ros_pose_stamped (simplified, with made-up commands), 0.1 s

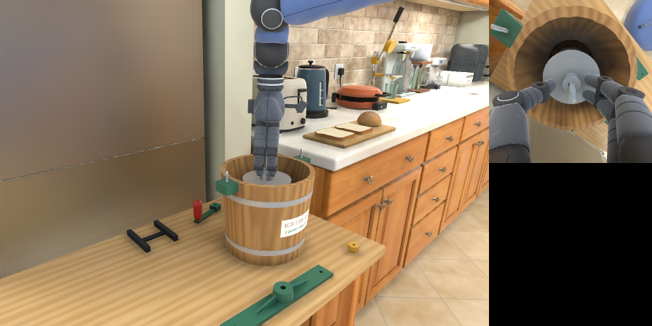R 533 -739 223, -1 0 -100, -22 98 1, 45, tips 0 -35 176, 15 32 178, -15 33 178. Base. Camera 290 38 513, 34 -88 -34, -93 -37 2
pose: {position: {x: 0.5326, y: -0.7393, z: 0.2231}, orientation: {x: 0.110, y: -0.994, z: -0.003, w: 0.004}}
gripper: {position: 0.0452}
thumb: {thumb_x: 0.0000, thumb_y: -0.0354, thumb_z: 0.1761}
index: {index_x: 0.0152, index_y: 0.0319, index_z: 0.1776}
middle: {middle_x: -0.0152, middle_y: 0.0328, middle_z: 0.1780}
base: {forward: 0.0000, left: 0.0000, turn_left: 0.000}

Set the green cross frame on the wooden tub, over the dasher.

pose: {position: {x: 0.5317, y: -0.7378, z: 0.2644}, orientation: {x: 0.112, y: -0.994, z: -0.003, w: 0.004}}
gripper: {position: 0.0516}
thumb: {thumb_x: 0.0000, thumb_y: -0.0385, thumb_z: 0.1760}
index: {index_x: 0.0152, index_y: 0.0359, index_z: 0.1775}
middle: {middle_x: -0.0152, middle_y: 0.0363, middle_z: 0.1779}
